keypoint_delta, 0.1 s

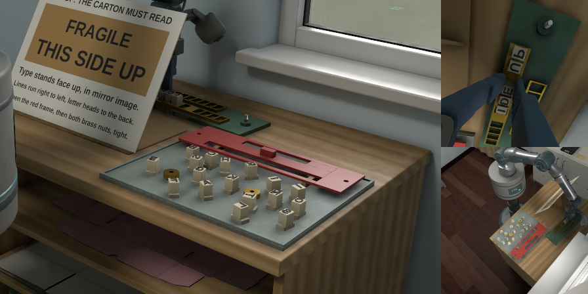R -103 540 1673, 1 100 1, 64 -1 77, 19. Base. Camera 576, 2 37 93, 100 -6 0

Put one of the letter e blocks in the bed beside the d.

R500501500490499489509499512 B500500500
